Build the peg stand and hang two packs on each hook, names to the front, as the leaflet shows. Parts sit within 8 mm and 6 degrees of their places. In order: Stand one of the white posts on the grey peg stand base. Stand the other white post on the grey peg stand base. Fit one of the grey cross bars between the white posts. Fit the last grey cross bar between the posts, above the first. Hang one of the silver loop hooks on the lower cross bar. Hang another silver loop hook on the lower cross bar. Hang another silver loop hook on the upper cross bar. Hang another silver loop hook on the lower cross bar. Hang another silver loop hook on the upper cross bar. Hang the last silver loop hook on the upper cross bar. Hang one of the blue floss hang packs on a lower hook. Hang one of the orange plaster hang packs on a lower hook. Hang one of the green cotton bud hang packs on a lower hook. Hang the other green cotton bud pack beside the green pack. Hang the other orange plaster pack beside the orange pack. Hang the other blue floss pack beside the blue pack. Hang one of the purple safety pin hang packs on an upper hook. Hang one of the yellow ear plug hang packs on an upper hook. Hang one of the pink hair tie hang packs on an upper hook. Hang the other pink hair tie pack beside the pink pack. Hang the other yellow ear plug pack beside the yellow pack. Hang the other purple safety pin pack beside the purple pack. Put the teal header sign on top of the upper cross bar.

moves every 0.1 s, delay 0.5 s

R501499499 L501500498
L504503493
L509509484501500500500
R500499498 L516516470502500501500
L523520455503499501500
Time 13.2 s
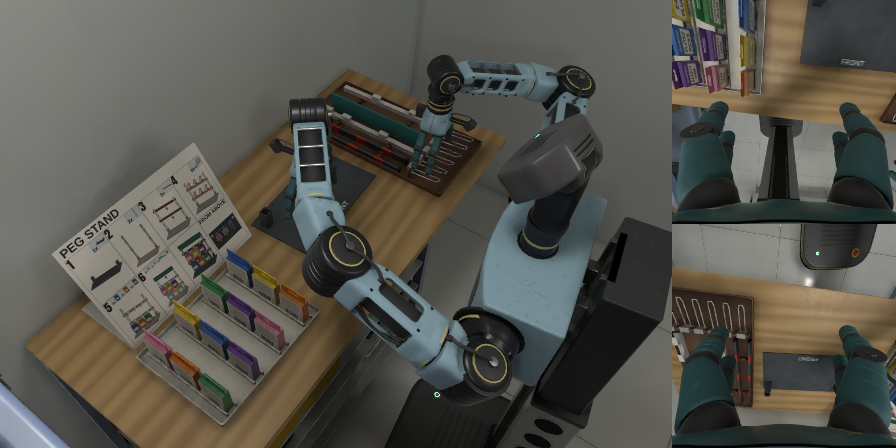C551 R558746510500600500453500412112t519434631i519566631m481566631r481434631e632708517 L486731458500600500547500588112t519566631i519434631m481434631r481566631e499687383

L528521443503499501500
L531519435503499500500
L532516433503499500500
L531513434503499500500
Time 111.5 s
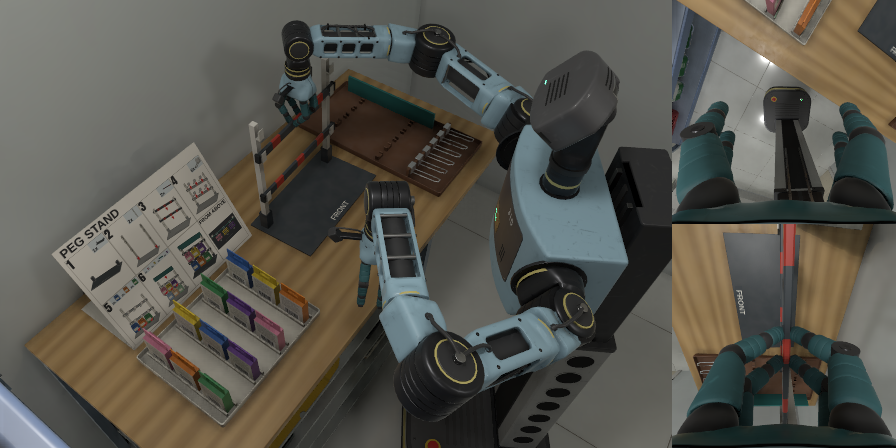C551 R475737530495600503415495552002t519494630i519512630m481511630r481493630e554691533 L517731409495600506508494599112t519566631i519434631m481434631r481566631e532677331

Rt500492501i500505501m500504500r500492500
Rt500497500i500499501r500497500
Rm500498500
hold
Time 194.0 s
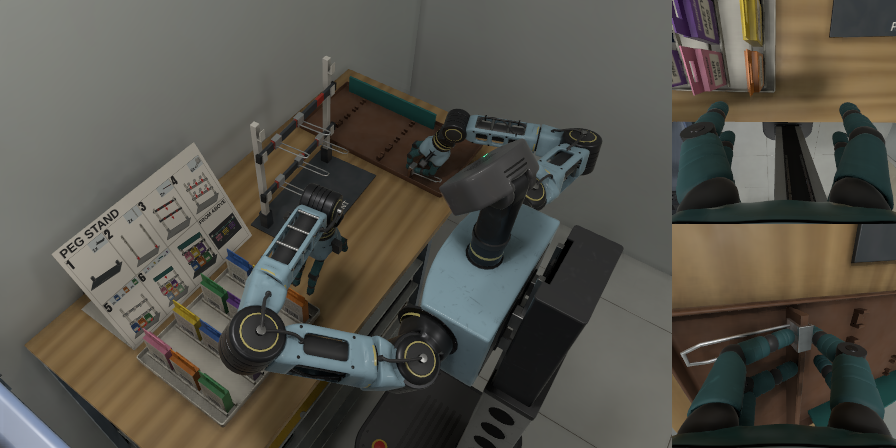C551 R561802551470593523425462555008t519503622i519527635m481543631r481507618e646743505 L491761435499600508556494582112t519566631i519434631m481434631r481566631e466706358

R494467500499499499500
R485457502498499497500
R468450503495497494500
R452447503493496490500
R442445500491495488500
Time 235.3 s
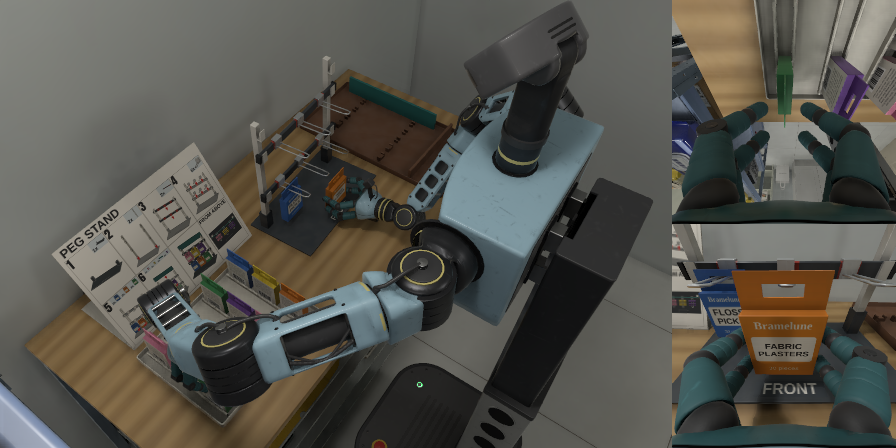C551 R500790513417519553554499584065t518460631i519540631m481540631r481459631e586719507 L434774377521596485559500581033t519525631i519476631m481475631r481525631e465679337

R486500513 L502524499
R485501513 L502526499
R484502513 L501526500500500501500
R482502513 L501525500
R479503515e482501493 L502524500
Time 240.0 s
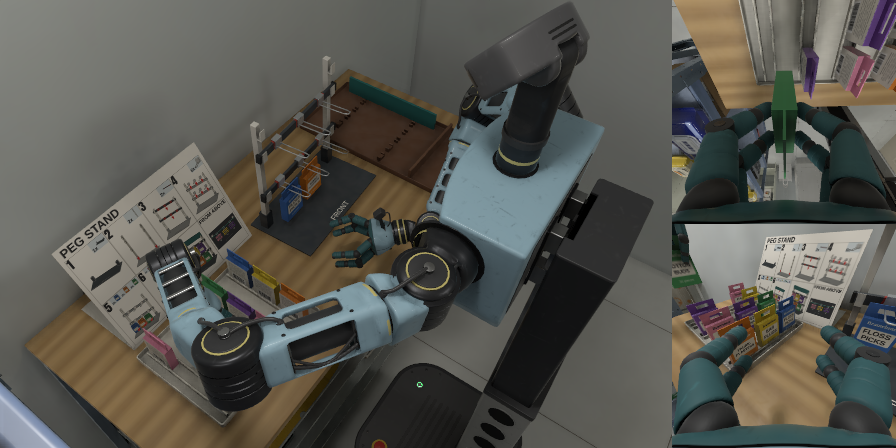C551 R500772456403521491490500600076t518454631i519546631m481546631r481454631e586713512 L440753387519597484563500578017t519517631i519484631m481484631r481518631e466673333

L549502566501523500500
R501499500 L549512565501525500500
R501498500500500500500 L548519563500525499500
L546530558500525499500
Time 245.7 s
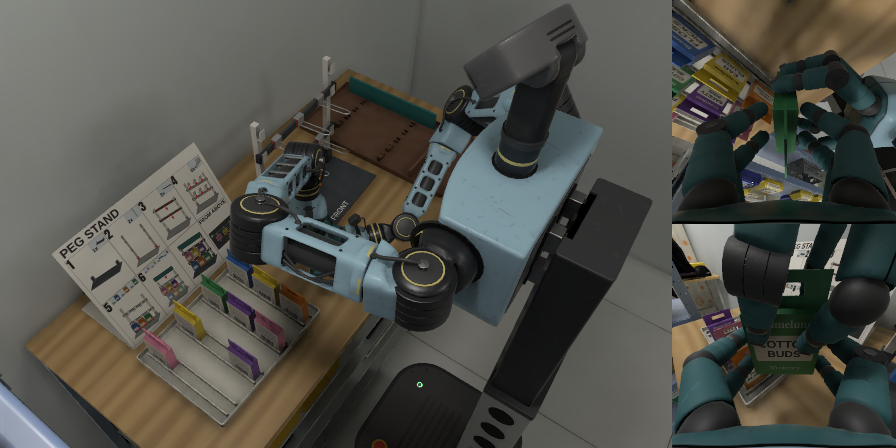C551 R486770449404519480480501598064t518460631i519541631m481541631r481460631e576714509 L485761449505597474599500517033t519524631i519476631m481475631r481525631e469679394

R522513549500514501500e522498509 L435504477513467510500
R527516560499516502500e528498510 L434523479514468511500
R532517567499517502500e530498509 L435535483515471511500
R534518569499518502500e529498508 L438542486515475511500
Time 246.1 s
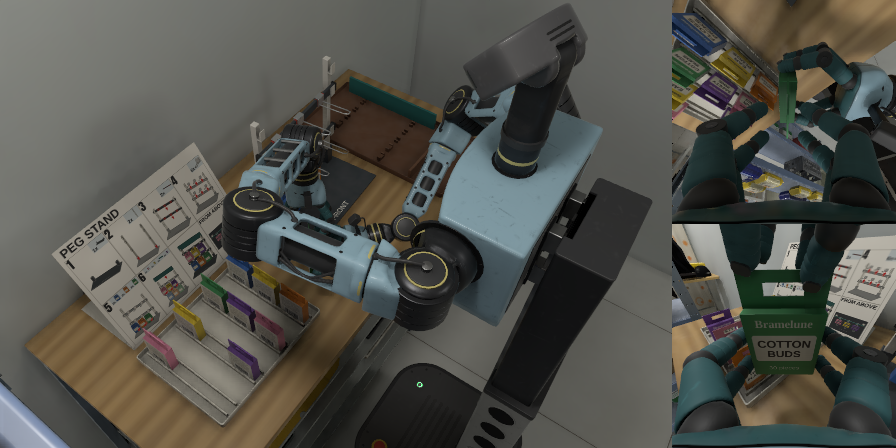C551 R486771450404519481481501598064t518460631i519541631m481541631r481460631e577714509 L482745448504597477598502522033t519524631i519476631m481475631r481525631e465669386

R534518570500519501500e527498506 L440547488515479511500
R532518570500520501500e523498504 L442549490514483510500
R530517571500521500500e520498503 L444550492514486510500
R528517572500521499500e516499502 L450546494512489509500
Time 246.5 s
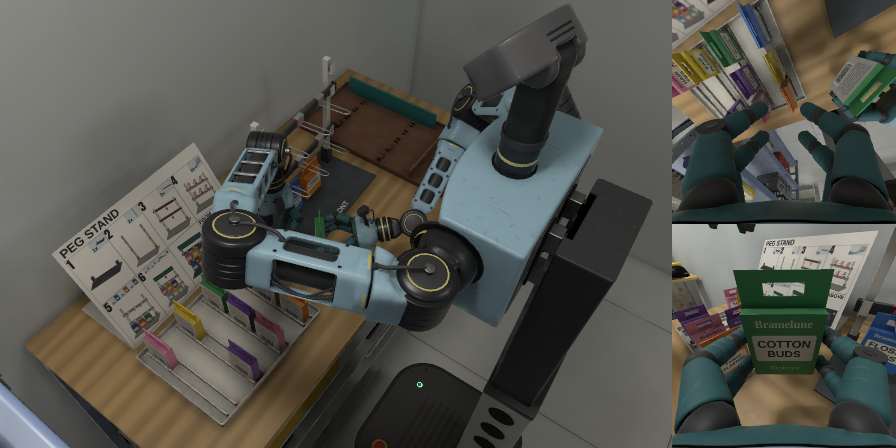C551 R492774463402518494494501600064t518460631i519541631m481541631r481460631e582714511 L464745442500599490585506552033t519524631i519476631m481475631r481525631e462669374

R525517573500521498500e513499501 L460538496509492507500
R521516574500521498500e508498501 L474526498506495505500
R517515574500521498500 L487514499
R512512567500518498500
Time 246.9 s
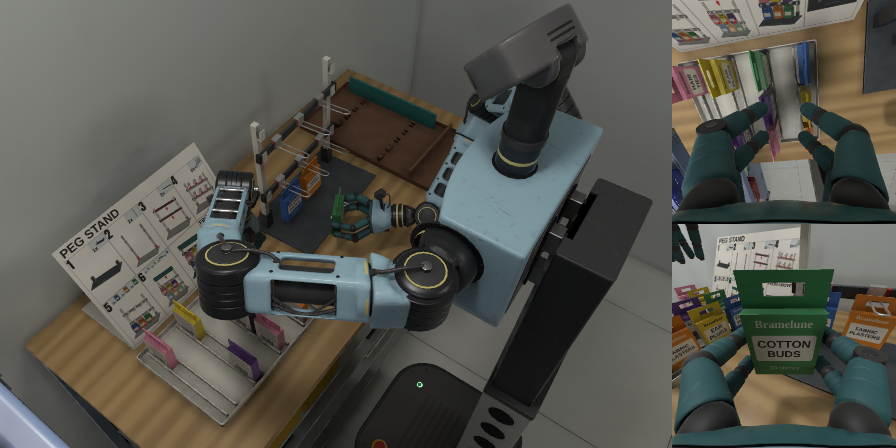C551 R504781490403517516517502599064t518460631i519541631m481541631r481460631e593712514 L441761439488599506567503575033t519524631i519476631m481475631r481525631e461678366

R506508555500515498500
R503505538500510498500
hold
R500501508
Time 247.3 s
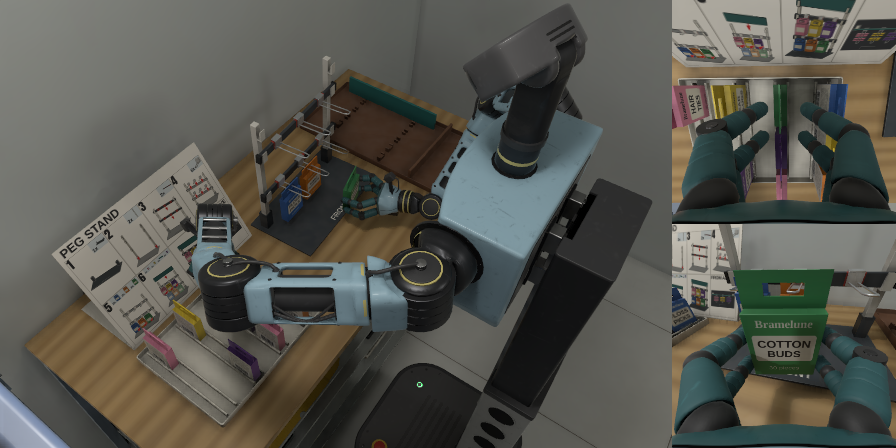C551 R511786512408519535536501593064t518460631i519541631m481541631r481460631e597712515 L428773438481597513559500580033t519524631i519476631m481475631r481525631e461683366

hold
hold
R501499499
R500499500 L500501499
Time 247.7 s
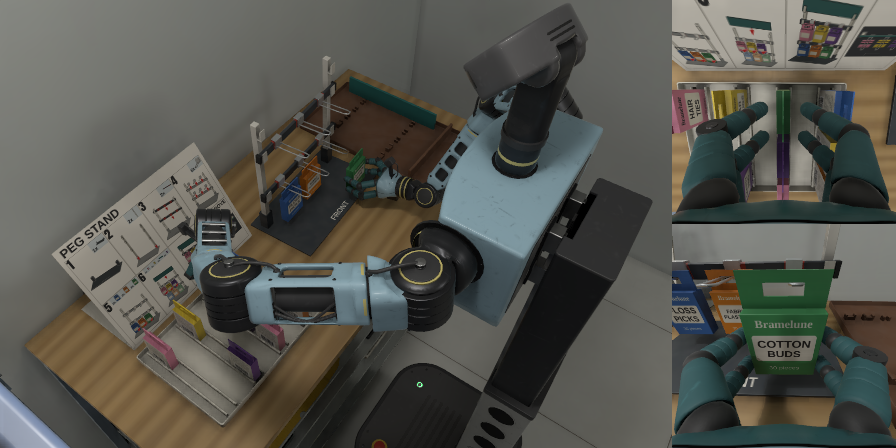C551 R514790533417520551553501585064t518460631i519541631m481541631r481460631e597712515 L427774438479597515559500581033t519524631i519476631m481475631r481525631e461684366

R495499504502500501500 L500508499501500501500
R489499508502500502500 L500516499
R485500510502499502500 L500522499501500500500
R484501510 L500525499501500500500
R483502511e483503496 L500526499
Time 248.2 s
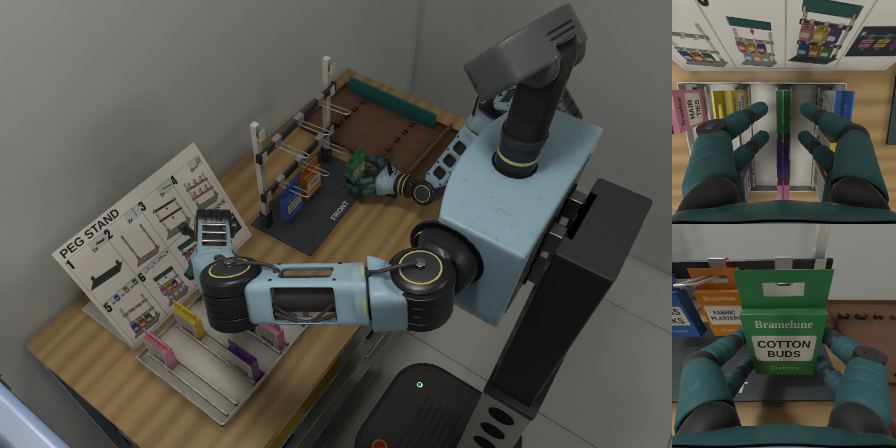C551 R514790534418521553554500584064t518460631i519541631m481541631r481460631e597712514 L427774438479597515559500581033t519524631i519476631m481475631r481525631e461684366

R481502512 L501526499
R478502515 L501524499
R475502518 L501521499
R474502518 L501514499
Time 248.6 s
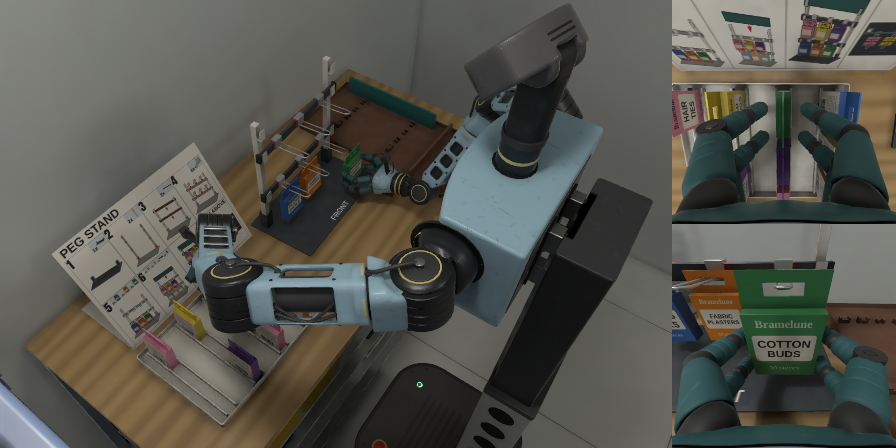C551 R511790536417519553554500584064t518460631i519541631m481541631r481460631e595714514 L427778438479597515559500581033t519524631i519476631m481475631r481525631e462686367

R476501516
R483500511
hold
hold
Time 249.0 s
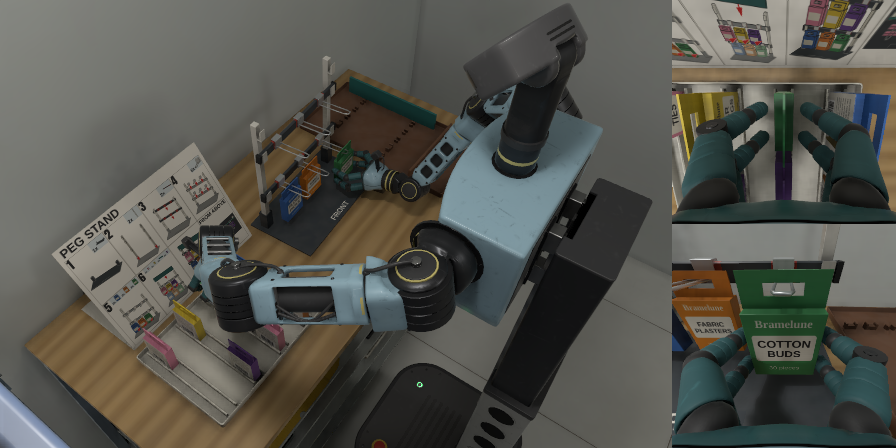C551 R504791540417518552553500585064t518460631i519541631m481541631r481460631e589715512 L426787438479597516559499581033t519524631i519476631m481475631r481525631e463691370

hold
hold
hold
hold
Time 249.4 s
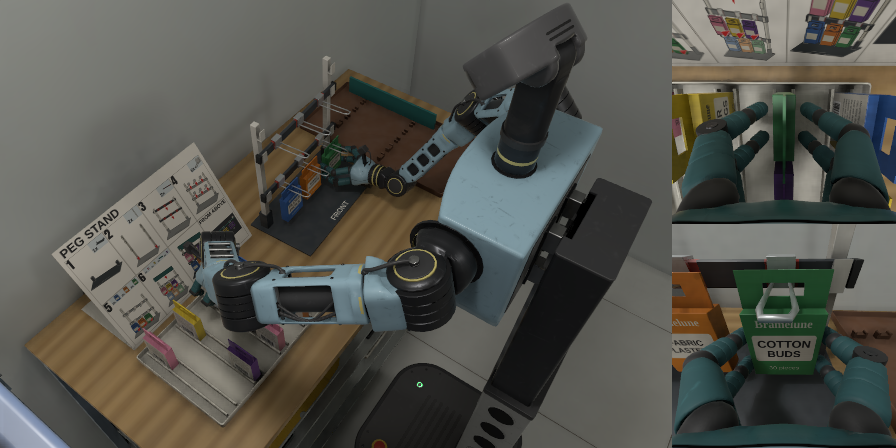C551 R496792546417518552553500585064t518460631i519541631m481541631r481460631e582717508 L426791438479596516559499581033t519524631i519476631m481475631r481525631e464693371

L501500498
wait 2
Rt500503500i500495500m500495500r500504500 L501499499t500495500i500505500m500505500r500494500
Rt500499500i500499500m500499500r500499500
Rt500498500i500502500m500502500r500498500 Lt500495500i500505500m500505500r500494500
Rt500496500i500504500m500504500r500496500 Lt500495500i500505500m500505500r500494500
Rt500495500i500506500m500506500r500495500 Lt500495500i500505500m500505500r500494500
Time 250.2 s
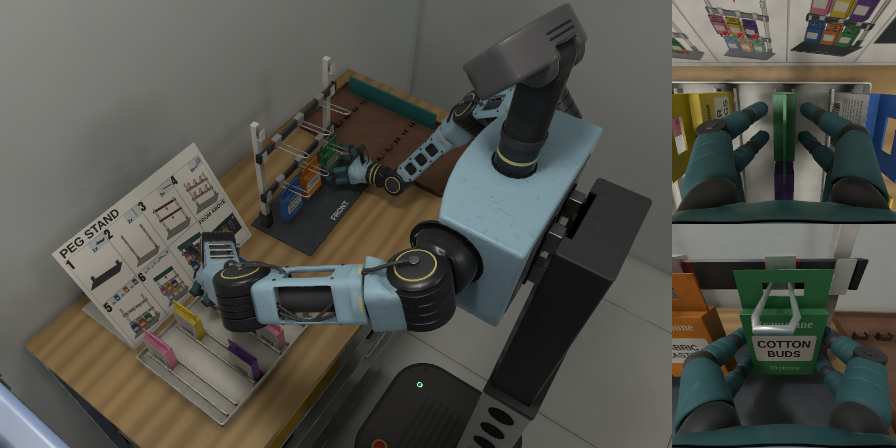C551 R495792547417518552553500585064t518460631i519541631m481541631r481460631e582717508 L426791437479596516559500581033t519524631i519476631m481475631r481525631e464693371

Rr500496500 Lt500495500i500505500m500505500r500494500
Rt500498500i500502500m500502500r500498500 Lt500499500i500503499m500503499r500497499
Lt500496498i500508497m500508497r500492497
Lt500494497i500511496m500511496r500489495
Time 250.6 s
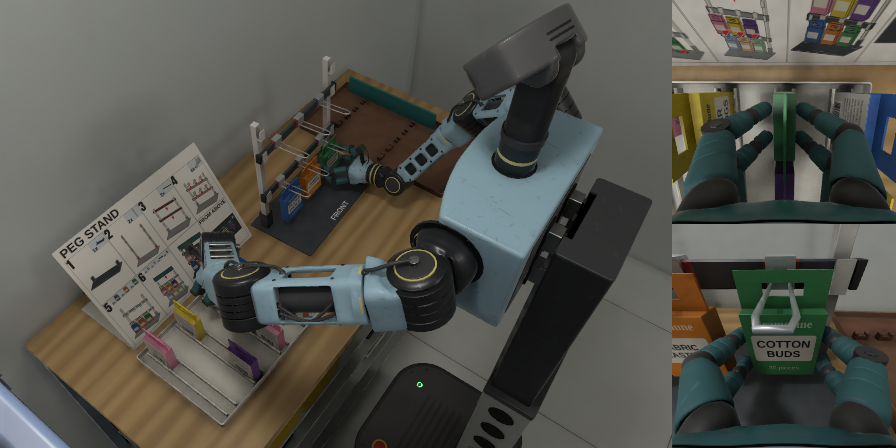C551 R495792547417518552553500585069t518457631i519543631m481543631r481457631e582717508 L426791437479596516559500581021t519518631i519481631m481480631r481518631e464693371

Li500510496
Lr500490496
hold
R507499496
R516499490
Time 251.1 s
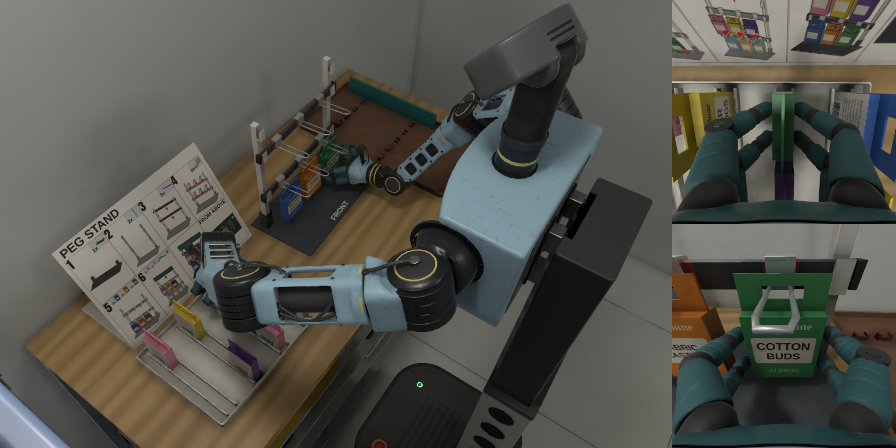C551 R495792547417518552553500585077t518454631i519547631m481547631r481454631e582717508 L426791437479596516559500581019t519517631i519482631m481482631r481517632e464693371

R528499480e519494510
R537497471500498500500e526491512
R541494460500495500500e530489513
R539491448499491501500e531488512
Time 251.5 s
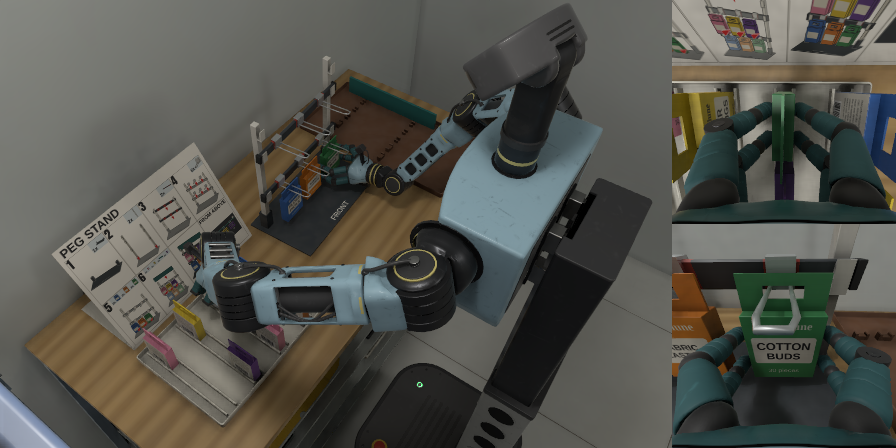C551 R495792547417518552553500585077t518454631i519547631m481547631r481454631e582717508 L426791437479596516559500581017t519516630i519483631m481482631r481516631e464693371

R531488437499487501500e526489510 L501494499
R519486429499484501500e519491507 L501484499
R507485425499481500500e510493505 L501472499
R497485424499479500500e502496502 L500460499
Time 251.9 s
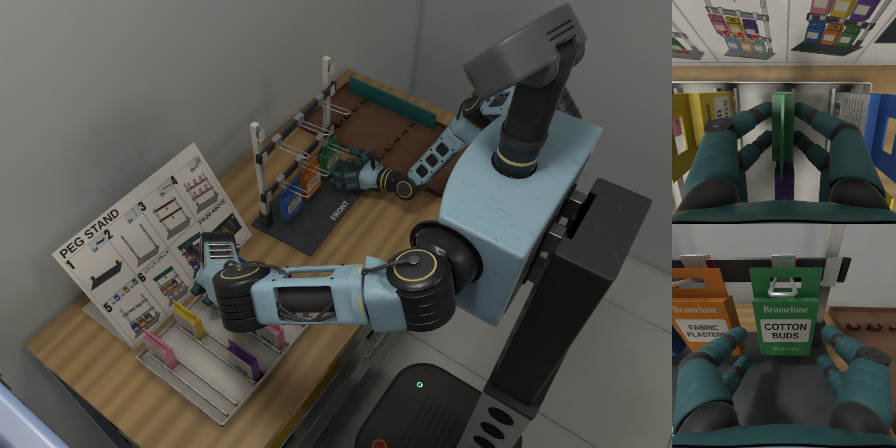C551 R506791538416519551552499586077t518454631i519547631m481547631r481454631e591714512 L426791437479596516559500581017t519516630i519483631m481482631r481516631e464693371

R488486424499478500500e495498501 L500447499
R483486425500477500500e489500500 L501435499
R479487425500476500500e484501499 L508430504499503499500
R477486426500475500500e479501499 L521433512498508499500
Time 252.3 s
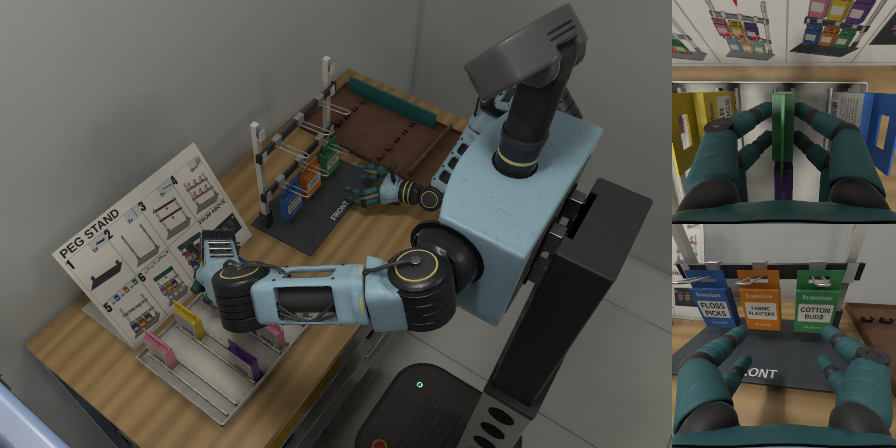C551 R514788520410520540540501591077t518454631i519547631m481547631r481454631e597712515 L427788437479596516559500581017t519516630i519483631m481482631r481516631e464693371

R477487427501475500500e476501498 L537444519496515498500
R478487429501475500500e474501497 L554459525495521498500
R481488435501477500500e475500496 L566476525495525498500
R486490447501481500500 L573491523497527498500
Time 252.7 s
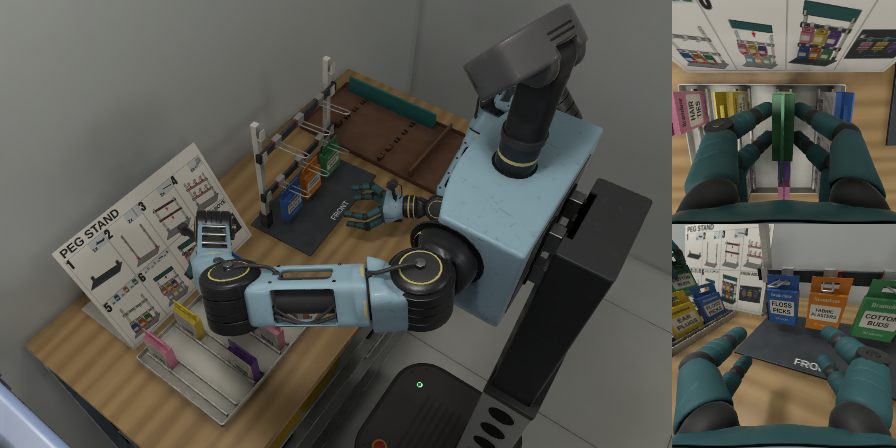C551 R510784495404521517518501598077t518454631i519547631m481547631r481454631e597711516 L427771437478596516559499581017t519516630i519483631m481482631r481516631e461684365

R492493462501486500500 L575503520499527498500
L576514517501526499500e502503520
L574523514502524499500
L570532511503522500500
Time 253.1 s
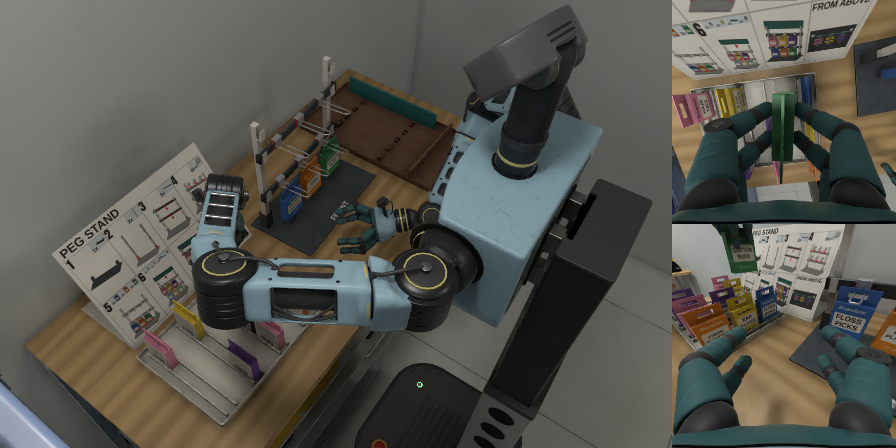C551 R501779468403521488488500599077t518454631i519547631m481547631r481454631e588712514 L442753445483597516574502567017t519516630i519483631m481482631r481516631e461673364

R501499499 L561534508503518500500
L547531505503513500500
L531523502503508499500
L517513500
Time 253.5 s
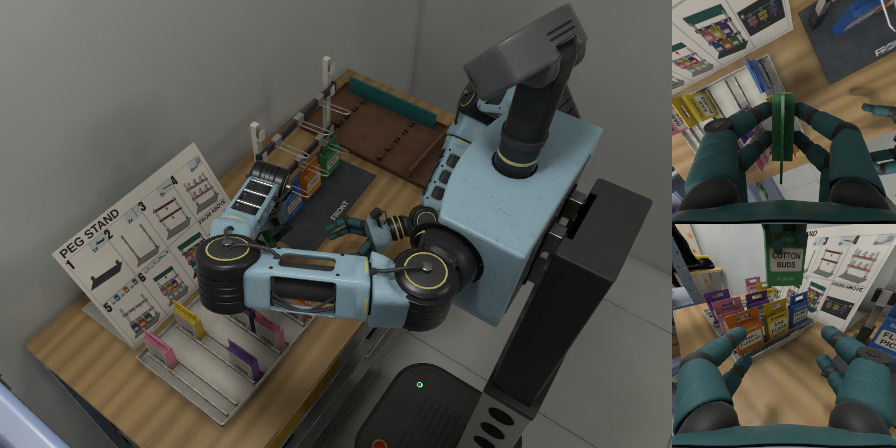C551 R499777458405521477476499597077t518454631i519547631m481547631r481454631e585712513 L466756451489597520591502542017t519516630i519483631m481482631r481516631e461674370

hold
hold
hold
hold
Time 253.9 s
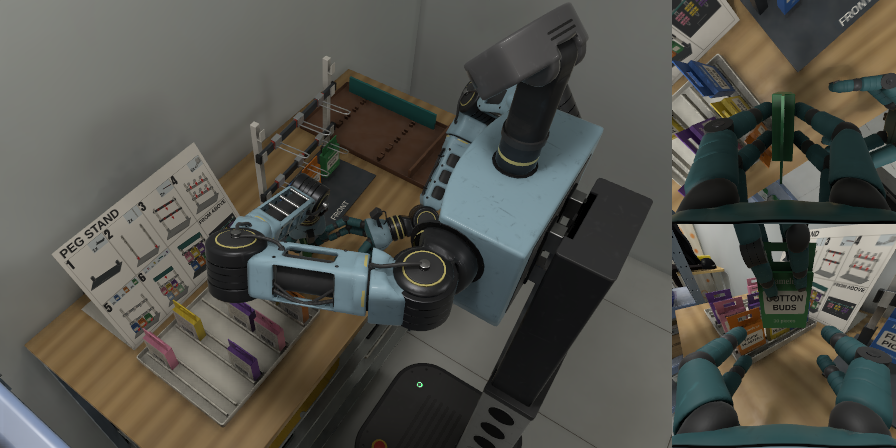C551 R499777458405521476476499597077t518454631i519547631m481547631r481454631e585711514 L482765454492597524596501527017t519516630i519483631m481482631r481516631e462678375

R490499496500501499500t500498500i500501500m500501500r500498500
R480498493
R472498491500502498500
R471497490i500501500m500501500
R473498492
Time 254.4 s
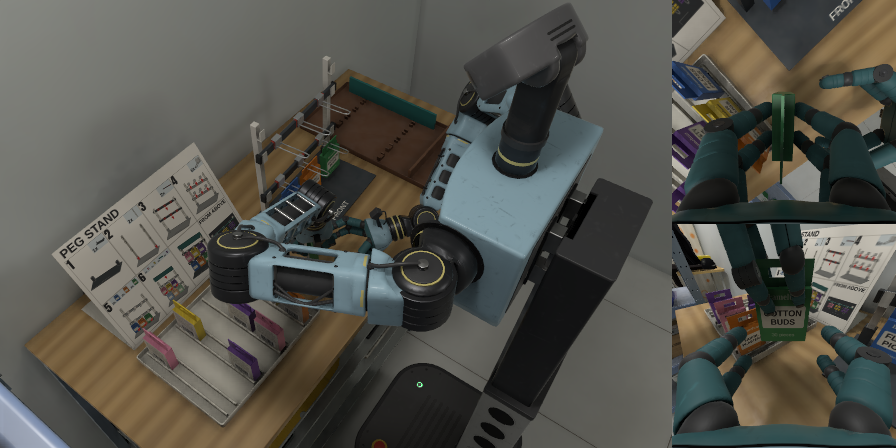C551 R499777458405521476476499597077t518454631i519547631m481547631r481454631e585711514 L485768454494596525597500525017t519516630i519483631m481482631r481516631e463680376

R477499493
R485499496
hold
R498499499
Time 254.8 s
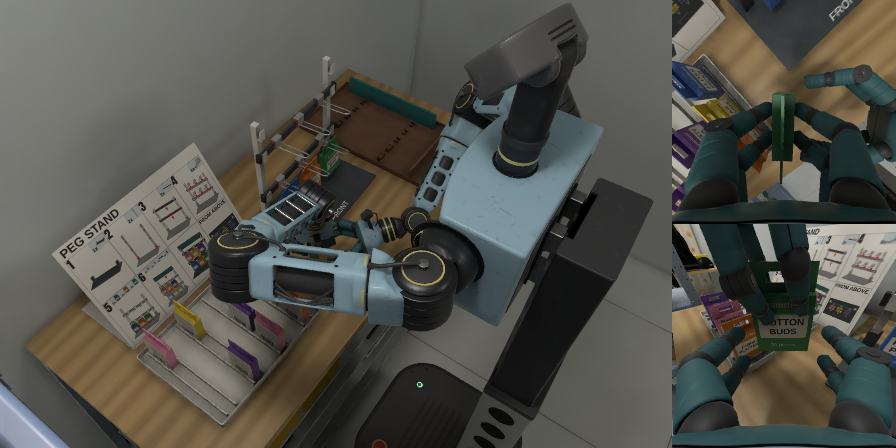C551 R493777456405522478477500597079t518452631i519547631m481547631r481453631e582712512 L485767454494597525597500525017t519516630i519483631m481482631r481516631e463680376

hold
hold
Rt500506500i500495500m500495500r500505500
hold
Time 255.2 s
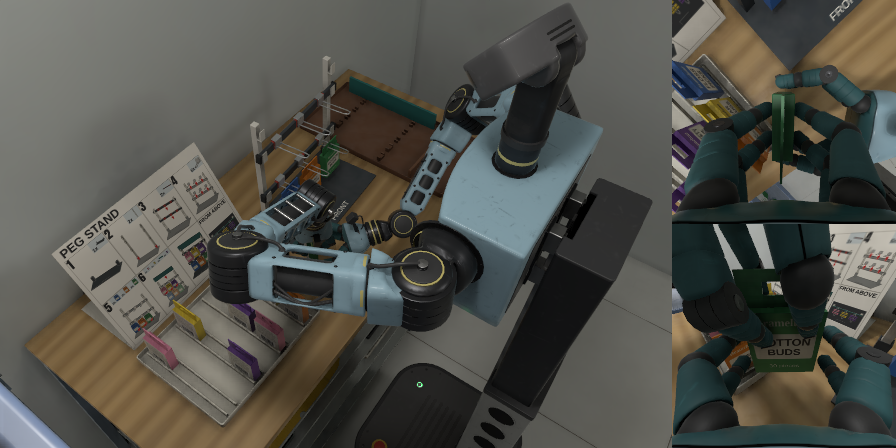C551 R485777454405523478478500597079t518452631i519548631m481548631r481452631e576714509 L485767454494596525597500525017t519516630i519483631m481482631r481516631e463680376

Rt500506500i500495500m500495500r500505500
Rt500506500i500495500m500495500r500505500
Rt500506500i500495500m500495500r500505500
Rt500500501i500495500m500499500r500505500
Rt500502500i500497500m500496500r500503500
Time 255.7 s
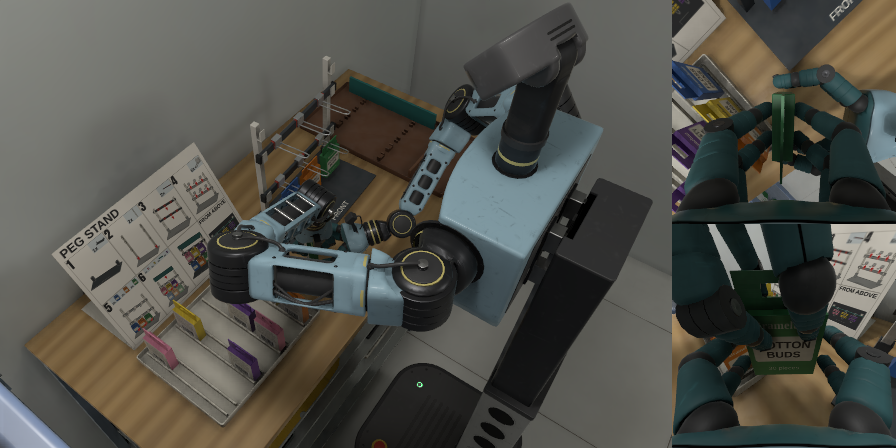C551 R485777454405523478478500597072t518456631i519545631m481545631r481455631e576714509 L485767454494596525597500525017t519516630i519483631m481482631r481516631e463680376

Rt500506500i500491500m500491500r500508500
Rt500509499i500489499m500488499r500510499 Lt500496499m500511496
hold
hold
Rm500490500r500510500
Ri500490500
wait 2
Lt500498499i500504498m500505498r500495498
Lt500500499i500500501m500499500r500499500
Lt500502500i500498500m500498500r500502500
Lt500504500i500496500m500496500r500504500
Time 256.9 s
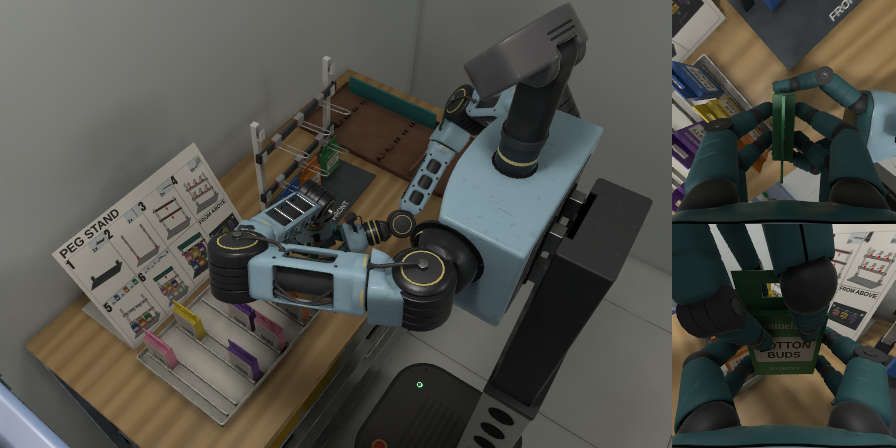C551 R485777454405523478478500597065t518460631i519541631m481541631r481460631e576714509 L485767454494596526597500525018t519517631i519483631m481483631r481516631e463680376

Lt500507501i500493500m500494500r500508500
Li500495500
hold
Lt500501500m500499500r500502500
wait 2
L501492499
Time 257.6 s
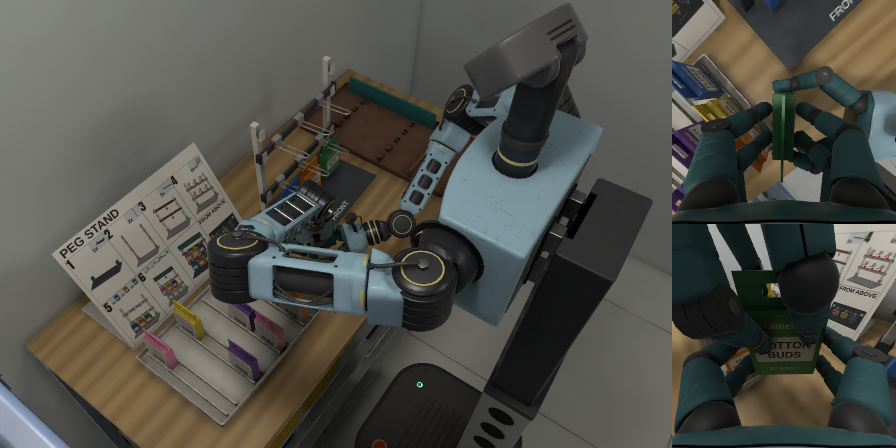C551 R485777454405523478478500597064t518460631i519541631m481541631r481460631e576714509 L485767454494597525597500525026t519521631i519479631m481479631r481520631e463680376

L501479499
L500461497
L499445494499498499500
R504501505500501501500e499498502 L493445482498490495500
R509503515499503502500 L483459464496477489500e496480458
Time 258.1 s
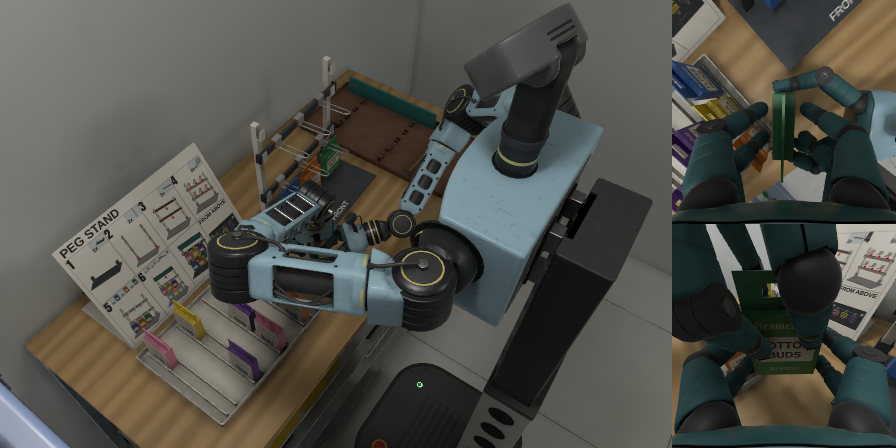C551 R485777454405523478478500597064t518460631i519541631m481541631r481460631e576714509 L485767454494597525597500525032t519524631i519476631m481475631r481525631e463680376

R517506530499507503500 L475488452492467485500e497492454
R524509545499513503500 L472520451489461486500
R530512556499518502500 L476547458486462490500
R533512563499521502500e530501507 L484564468485467495500
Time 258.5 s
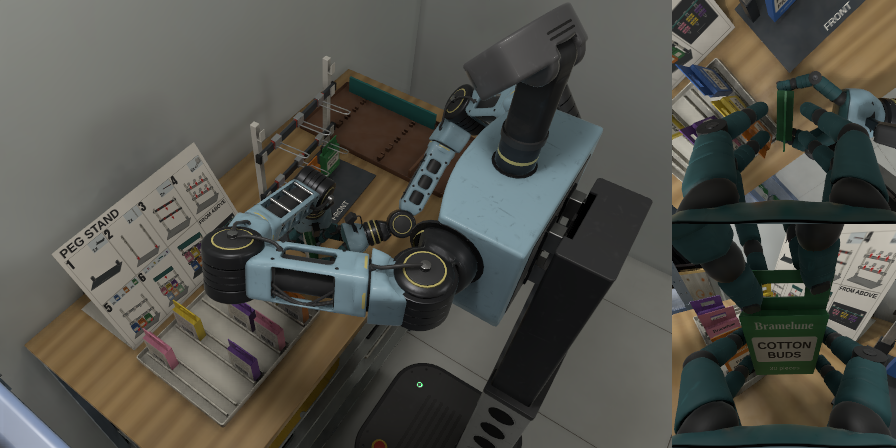C551 R485777455405522478478500598064t518460631i519541631m481541631r481460631e576714509 L484752452494597525596499528032t519524631i519476631m481475631r481525631e461673371

R535513565499522502500e528500506 L492565478486475499500
R534512566499523502500e525500504 L499555486490484501500
R533512566499523501500e523500503 L502538492494491502500
R531511566500523500500e520499502 L503521495497496502500
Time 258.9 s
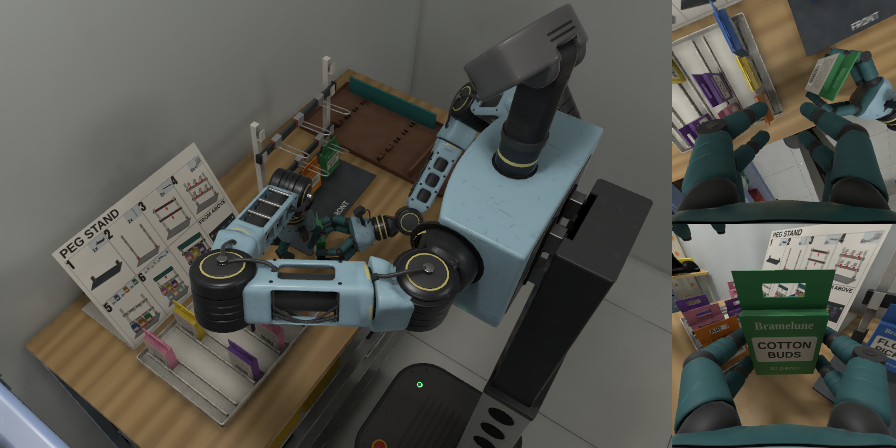C551 R492779468402519490489501599064t518460631i519541631m481541631r481460631e583714512 L475754437501599514577490563032t519524631i519476631m481475631r481525631e461673359

R528511567500523499500e517498502
R525511569500522498500e513498502
R521510570500521498500e509498502
R515509571501520498500e504498502
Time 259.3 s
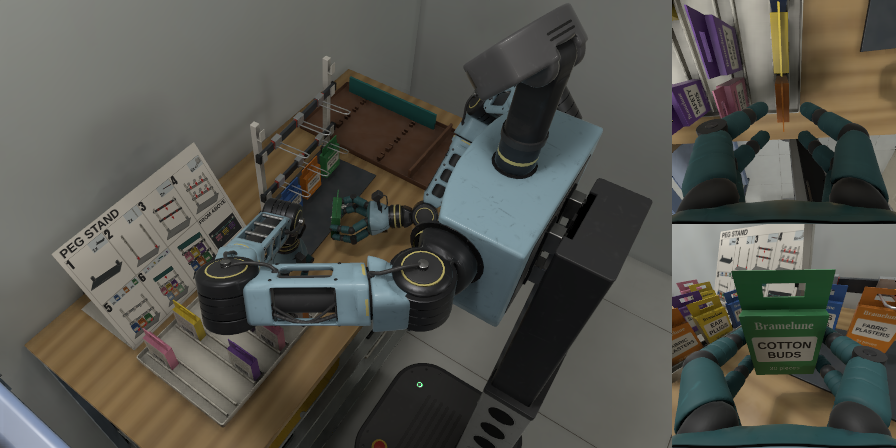C551 R503784490403518514514502599064t518460631i519541631m481541631r481460631e592713513 L473773431501600501560499580032t519524631i519476631m481475631r481525631e461681364

R510507564501517498500e500499501
R505505552500514498500
R502503535500509498500
R500501518
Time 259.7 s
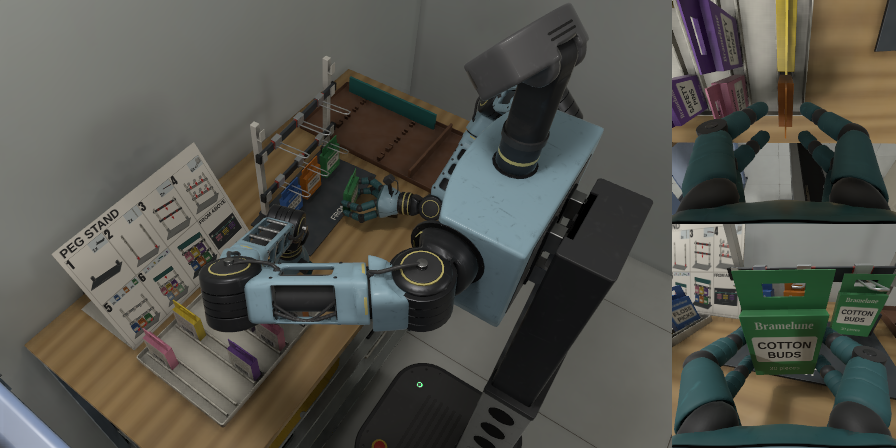C551 R511787513409520537538502593064t518460631i519541631m481541631r481460631e597712514 L474776431500600500559500581032t519524631i519476631m481475631r481525631e461682365

hold
R500499501
hold
hold
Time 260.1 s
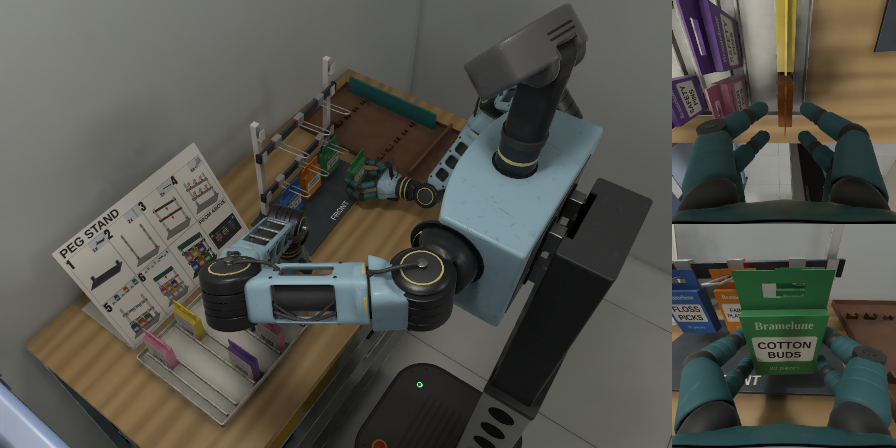C551 R514790532417521551552501585064t518460631i519541631m481541631r481460631e597712515 L474776431499600500559500581032t519524631i519476631m481475631r481525631e461682365

R495499503501502500500 L501509500500499500500
R490499506501503500500 L501519500500499499500
R486500509 L501528500
R485500509 L501530500
R485501510 L500529499
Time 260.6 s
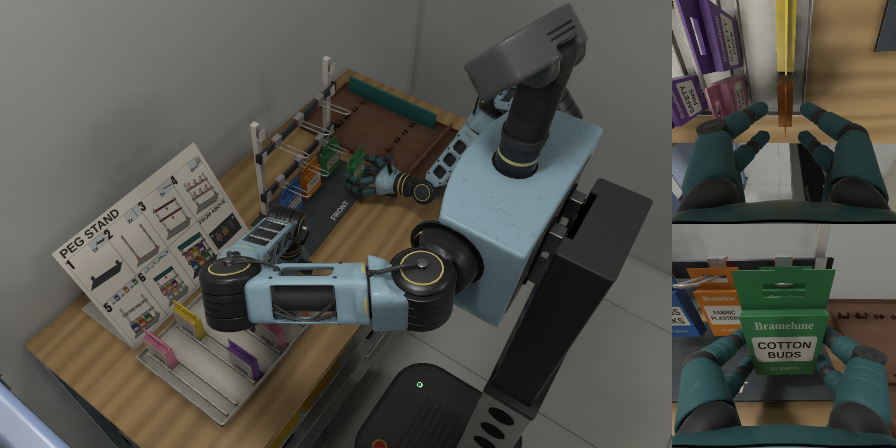C551 R513790534418522552554501584064t518460631i519541631m481541631r481460631e597712515 L474776431500600500559500581032t519524631i519476631m481475631r481525631e461682365

R484502510 L501526499
R483503511 L501518499
R482503512
R487501509 L501503499
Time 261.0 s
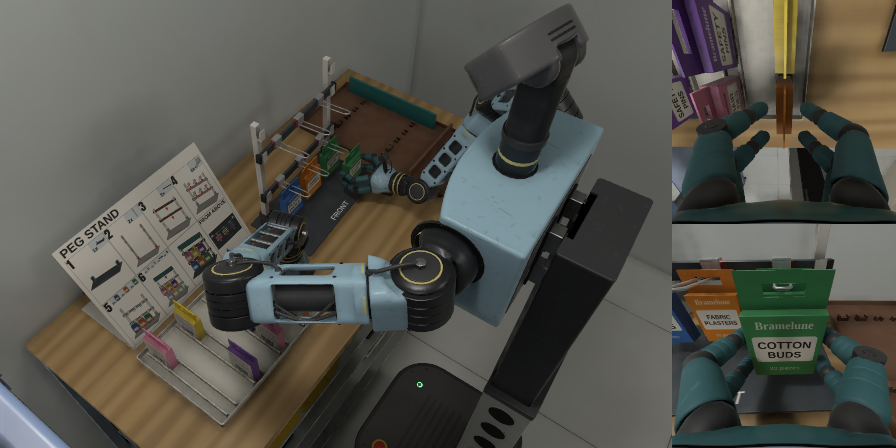C551 R510790537419521555556500583064t518460631i519541631m481541631r481460631e594713514 L474783431501600500558500581032t519524631i519476631m481475631r481525631e462686368

hold
hold
hold
hold
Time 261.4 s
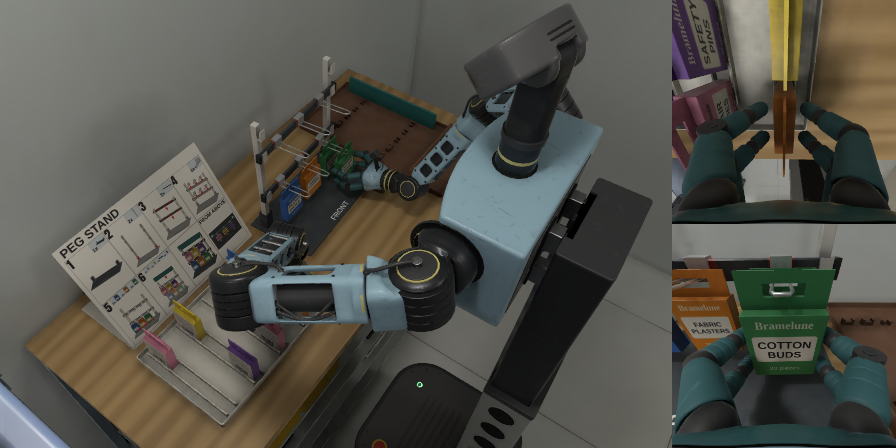C551 R505791540419521554556500583064t518460631i519541631m481541631r481460631e591715513 L474790431501600500558500581032t519524631i519476631m481475631r481525631e463690370

hold
Rt500503500i500495500m500495500r500505500 Lt500495500i500505500m500505500r500494500
Rt500499500i500499500m500499500r500499500
Rt500498500i500502500m500502500r500498500 Lt500495500i500505500m500505500r500494500
Rt500496500i500504500m500504500r500496500 Lt500495500i500505500m500505500r500494500
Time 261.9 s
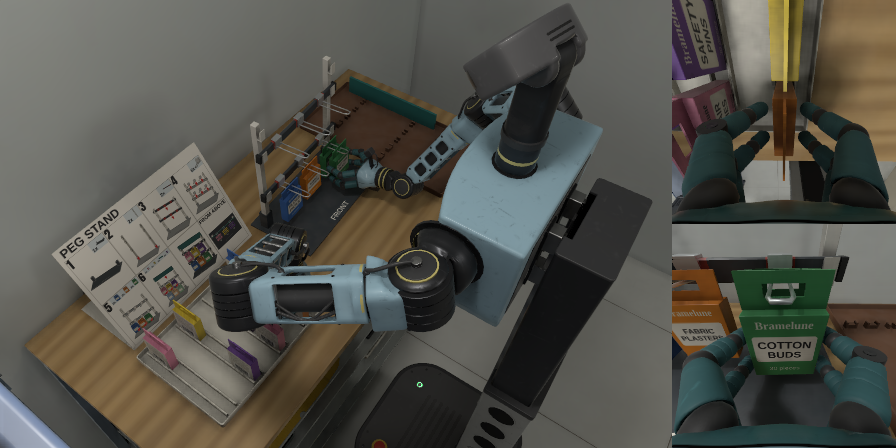C551 R502791542419521555556500583064t518460631i519541631m481541631r481460631e589715512 L474790431500600500558500581032t519524631i519476631m481475631r481525631e463691370

Rt500496500i500505500m500505500r500496500 Lt500495500i500505500m500505500r500494500
Lt500495500i500505500m500505500r500494500
Rt500498500i500502500m500501500 Lt500498499i500504499m500504499r500496498
Lt500495497i500509496m500509496r500491496
Lt500494497i500511495m500511495r500489495
